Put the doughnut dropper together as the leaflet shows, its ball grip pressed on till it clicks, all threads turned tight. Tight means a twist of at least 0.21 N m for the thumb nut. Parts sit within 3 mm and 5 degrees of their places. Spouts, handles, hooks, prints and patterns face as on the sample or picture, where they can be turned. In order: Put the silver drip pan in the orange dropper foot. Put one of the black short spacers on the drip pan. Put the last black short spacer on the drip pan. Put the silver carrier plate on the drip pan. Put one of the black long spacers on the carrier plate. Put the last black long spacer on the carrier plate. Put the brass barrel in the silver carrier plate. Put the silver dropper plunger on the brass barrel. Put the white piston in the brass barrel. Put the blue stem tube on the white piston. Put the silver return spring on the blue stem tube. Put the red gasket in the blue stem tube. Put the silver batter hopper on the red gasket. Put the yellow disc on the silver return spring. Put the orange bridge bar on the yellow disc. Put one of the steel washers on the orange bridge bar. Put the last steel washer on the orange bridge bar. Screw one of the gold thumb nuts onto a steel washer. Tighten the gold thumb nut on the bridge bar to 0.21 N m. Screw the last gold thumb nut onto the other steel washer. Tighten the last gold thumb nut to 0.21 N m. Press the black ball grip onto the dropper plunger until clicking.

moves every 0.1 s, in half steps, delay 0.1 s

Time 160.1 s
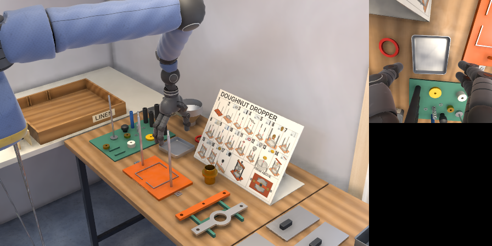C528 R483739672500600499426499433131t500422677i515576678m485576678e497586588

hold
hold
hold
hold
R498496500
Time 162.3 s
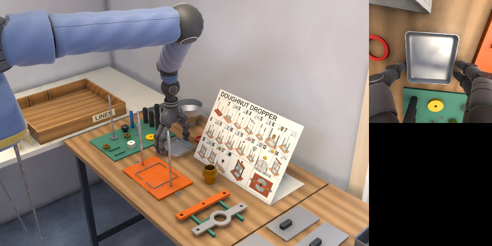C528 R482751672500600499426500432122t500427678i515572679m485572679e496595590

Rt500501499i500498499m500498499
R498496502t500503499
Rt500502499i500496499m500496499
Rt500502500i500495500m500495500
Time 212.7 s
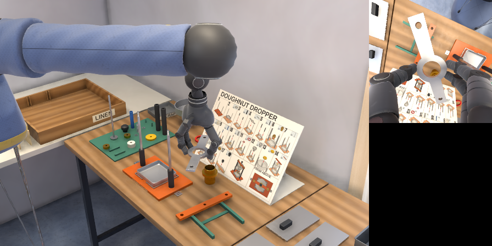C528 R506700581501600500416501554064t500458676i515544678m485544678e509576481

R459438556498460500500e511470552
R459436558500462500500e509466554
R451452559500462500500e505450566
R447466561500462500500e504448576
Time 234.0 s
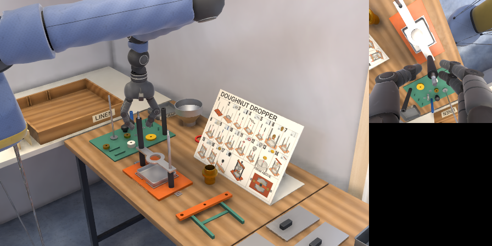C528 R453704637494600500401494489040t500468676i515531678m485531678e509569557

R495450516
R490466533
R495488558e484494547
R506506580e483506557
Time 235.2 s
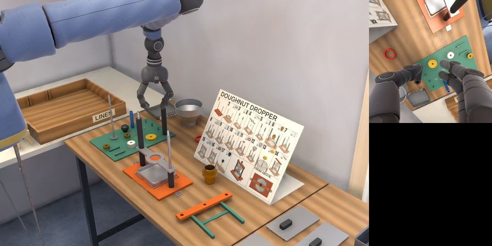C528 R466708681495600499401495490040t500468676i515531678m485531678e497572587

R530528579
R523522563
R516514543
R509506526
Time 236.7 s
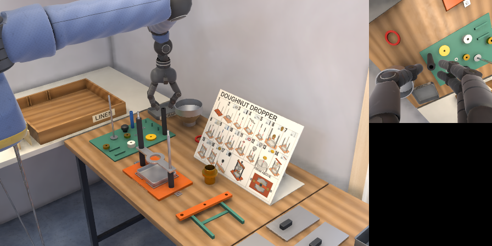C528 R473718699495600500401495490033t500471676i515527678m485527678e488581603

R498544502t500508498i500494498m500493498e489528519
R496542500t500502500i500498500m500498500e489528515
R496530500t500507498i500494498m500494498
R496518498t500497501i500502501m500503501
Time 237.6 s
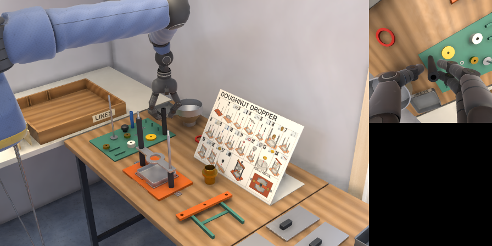C528 R473729699496600500401496490028t500474676i515524678m485525678e486588605

hold
Ri500495500m500495500
Rt500504500i500495500m500495500
Rt500504501i500495500m500495500
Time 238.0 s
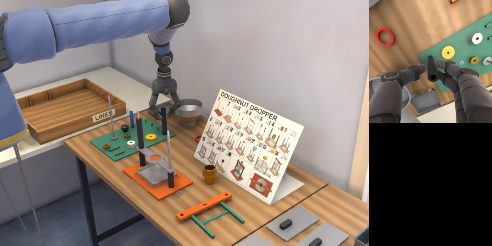C528 R473729699496600500401496490020t500477676i515520678m485520678e486588605

Ri500495500m500495500
Rt500504500i500495500m500495500
Rt500506500i500495500m500495500
Rt500501500i500499500m500499500
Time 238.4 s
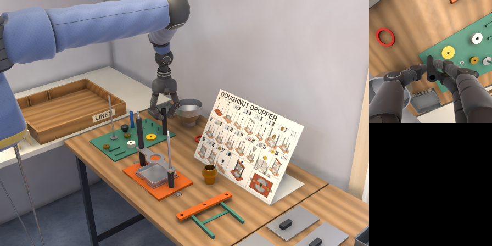C528 R473729699496600500401496490011t500481677i515515679m485515679e486588605

Rt500508496i500494497m500494497
Rt500516492i500488494m500488494
Rt500522489i500484492m500483492
Ri500485493
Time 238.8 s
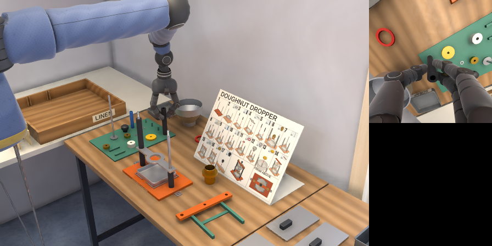C528 R473729699496600500401496490008t500483676i515513678m485514678e486588605

Rt500520491i500485494
hold
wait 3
R496492498
R496482498
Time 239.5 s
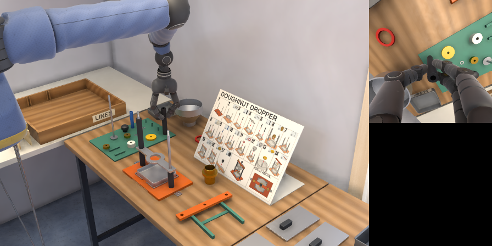C528 R473729699496600500401496490007t500484676i515513677m485514678e486588605

R498466498
R500448494
R501434476
R502430452
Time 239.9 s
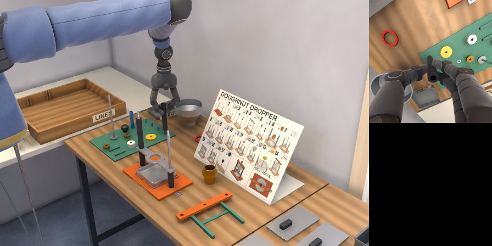C528 R473721698496600500401496490007t500484676i515513677m485514678e487584603

R504434430
R506436418e539452432
R507440412
R505444408498500500500
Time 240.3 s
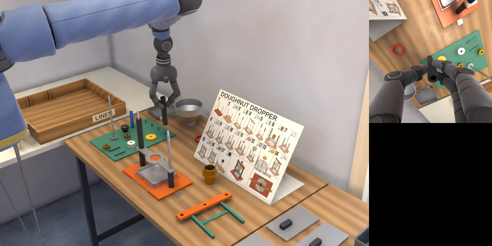C528 R475707683496600501401496490007t500484676i515513677m485514678e496573589

R505446408
R507446408
R507448406e528462414
R507448406e524458413
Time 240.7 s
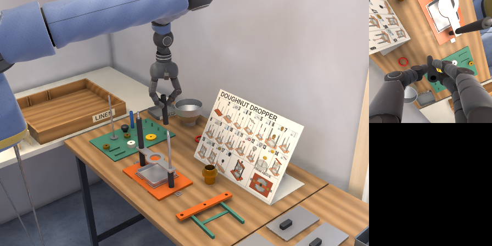C528 R476696663496600501401497490007t500484676i515513677m485514678e504565571

R507446406e521466411
R507446408e519472407
R507446408e515470405
R505448406
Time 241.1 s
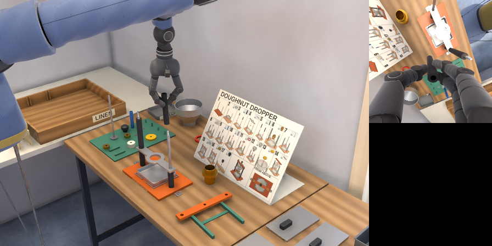C528 R478685643496600501401496490007t500484676i515513677m485514678e508556550

R505446408
R507446408
R507446408
R507448410e497478398
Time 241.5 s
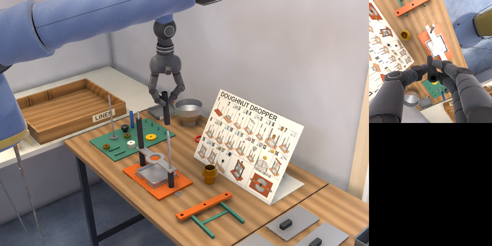C528 R480674623496600501401496490007t500484676i515513677m485514678e510550529

R506454416e493480406
R504460428
R501470448
R500478468
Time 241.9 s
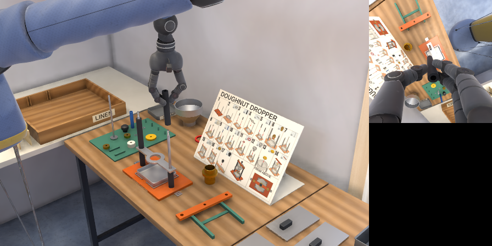C528 R481665606496600501401496490007t500484676i515513677m485514678e509546508

R499488484
R498494494
hold
hold
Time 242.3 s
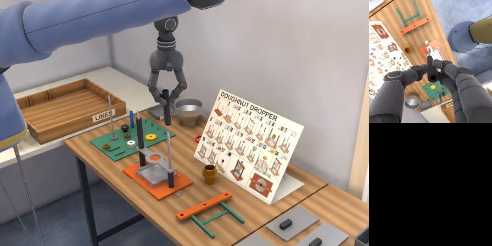C528 R481664603496600500401496490007t500484676i515513677m485514678e508546503

hold
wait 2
R500502492
R501508484500500504500
R499514482
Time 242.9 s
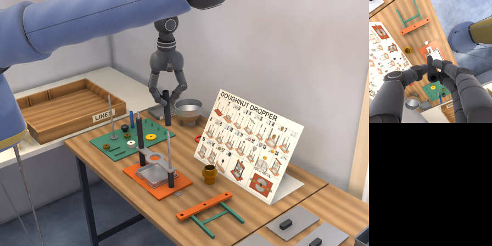C528 R482664601495600500401496490007t500484676i515513677m485514678e508546502

R499520488500500502500t500518492m500484493
R498526494
R496530500e504516504
R496542502e506522506
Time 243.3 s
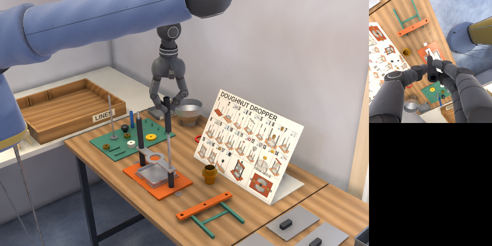C528 R482670599493600500401494490007t500484676i515513677m485513677e509550500

R496556502e509532510
R496580498e511544513
R498594500
R498598500
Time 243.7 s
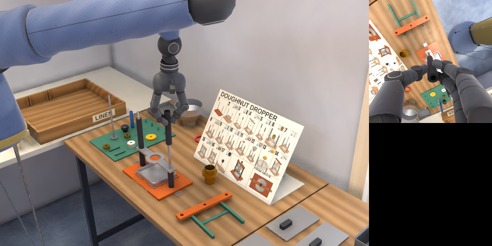C528 R482684599494600500401494490007t500484676i515513677m485513677e510555503

R498592500
R496574500e507542514
R496552500
R496530502
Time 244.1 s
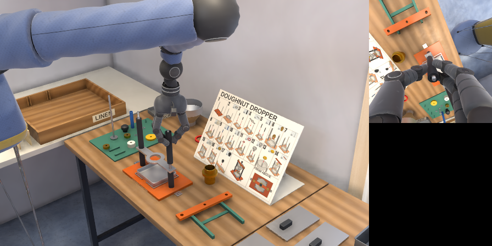C528 R482703599493600500401493490007t500484676i515513678m485514677e513566508

R498520500
R498510500
hold
hold
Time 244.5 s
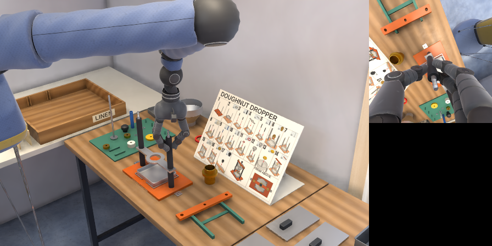C528 R482707599494600500401494490007t500484676i515513678m485514677e513569509

hold
Rt500509497i500492497m500492497
Rt500501500i500499500m500499500
Rt500499500i500501500m500501500
Rt500498500i500503500m500503500
Rt500496499i500503499m500503499
Rt500492500i500509500m500509500
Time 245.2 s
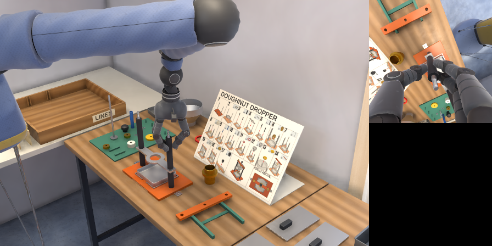C528 R482707599494600500401494490012t500482676i515516678m485516678e513569509

Rt500487500i500517499m500515500
Rm500512501
Ri500508500
hold
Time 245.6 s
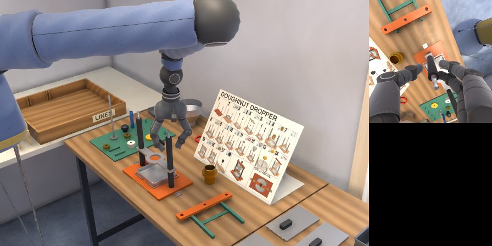C528 R482707599494600500401494490038t500469676i515531677m485529678e513569509

Rm500501500
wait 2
R498488500t500491500i500508500m500509499
R498476500t500489500i500510500m500511499e500486492
R500456500m500510500e497474488
R502436500i500505500e495468482
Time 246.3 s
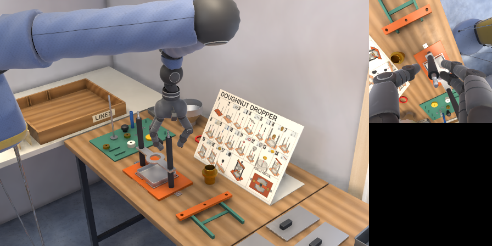C528 R482705599494600500401494490052t500462676i515536678m485536678e513568509

R510422501e493464476
R522414505e491458476
R540432506
R557462509
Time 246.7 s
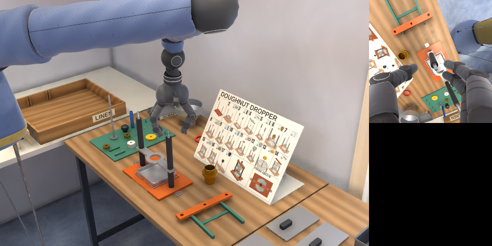C528 R485690600494600501401494490061t500458676i515541678m485541678e512559504

R567504511
R571536512
R563566515e507530526
R551582515500500496500
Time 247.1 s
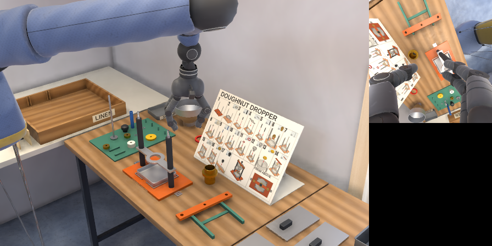C528 R499689602493600500401493490061t500457676i515541678m485541678e511559504

R541590518502500494500
R537594516502500494500
R533596516502500492500e508552538
R529594517502500492500e506554540
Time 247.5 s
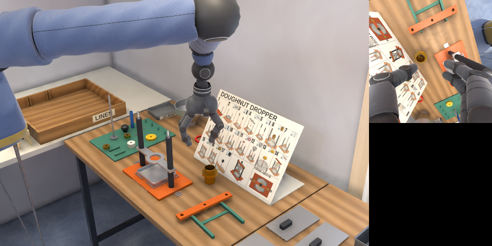C528 R510708605495600499401495490061t500457676i515541678m485541678e513569512

R525582517e505568524
R519566513502500494500e501568516
R512544509e501546510
R504526506
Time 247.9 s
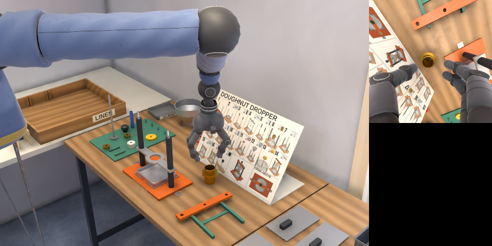C528 R517726608498600499401498490061t500457676i515541678m485541678e514580518

R502506504
hold
hold
hold
